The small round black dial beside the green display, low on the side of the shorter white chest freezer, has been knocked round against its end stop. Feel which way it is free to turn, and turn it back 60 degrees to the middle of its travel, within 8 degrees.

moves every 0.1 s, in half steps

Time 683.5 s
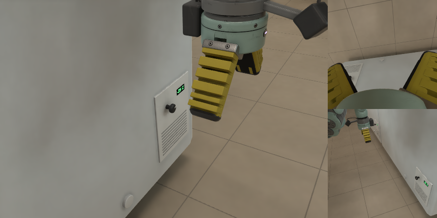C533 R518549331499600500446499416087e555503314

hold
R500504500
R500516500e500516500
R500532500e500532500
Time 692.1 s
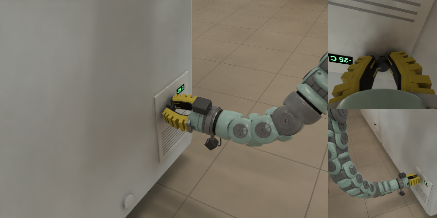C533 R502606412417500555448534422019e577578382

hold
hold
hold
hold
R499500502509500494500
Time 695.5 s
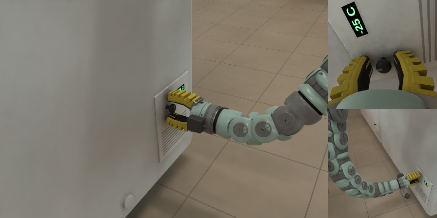C533 R502605413417500555491599486037e577579381

R517502487
R534500477500500500509e534502483
R557500465e554500477
R575502453500500500506
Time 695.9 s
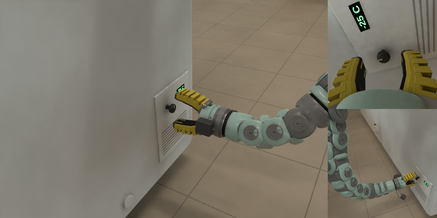C533 R509605408417500555491598485055e584579378

R581502450
R573502456502500501500
R541498473
R513500492
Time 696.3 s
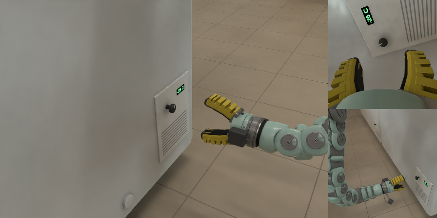C533 R523606399417501556491598485062e597577374

hold
hold
R500500500
hold
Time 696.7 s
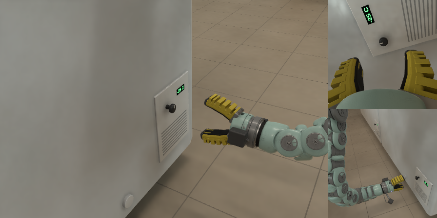C533 R523605399417500555490599486062e597577374

R504502498
hold
hold
hold
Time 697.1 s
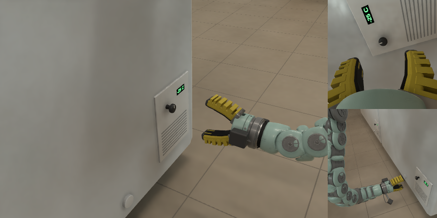C533 R523606398417500555490599486062e597577374

hold
hold
hold
hold
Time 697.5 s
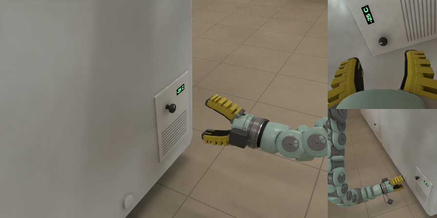C533 R523606398417500555490599486062e597577374

hold
hold
hold
hold
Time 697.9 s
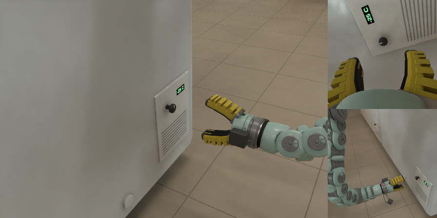C533 R523606398417500555490599486062e597577374

done
